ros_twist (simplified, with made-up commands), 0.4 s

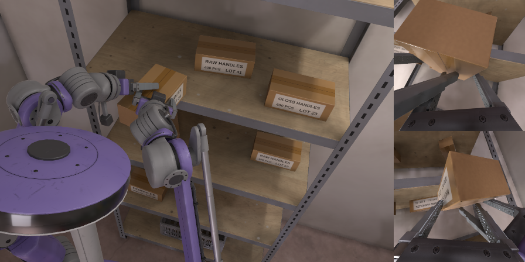R 332 -22 535, 82 28 -49, -16 95 28, 80. L 361 26 536, 78 -28 -56, 7 93 -36, 63. Camera -284 -265 1186, 63 12 -77, 27 -96 7

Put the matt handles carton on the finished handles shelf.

right_twist: {linear: {x: 0.166, y: 0.090, z: 0.010}, angular: {x: 0.00, y: -0.04, z: 0.20}}
right_gripper: {position: 0.080}
left_twist: {linear: {x: 0.160, y: 0.095, z: 0.011}, angular: {x: 0.02, y: -0.02, z: 0.20}}
left_gripper: {position: 0.060}
